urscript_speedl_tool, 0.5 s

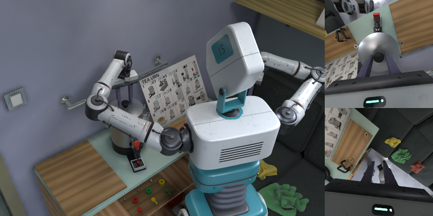R 423 1095 1351, 0 100 0, 92 0 -38, 32. L -166 1095 1310, 0 100 0, -90 0 -44, 46. Base. Camera 1384, 1 65 76, 100 -1 0

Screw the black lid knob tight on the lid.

speedl(in_tool([0.000, 0.000, 0.000, 0.00, 0.00, 0.00]), a=5) # right
rq_move(190) # right
speedl(in_tool([0.000, -0.001, -0.002, 0.00, 0.00, -2.08]), a=5) # left
rq_move(164) # left
set_base([0.000, 0.000, 0.000])
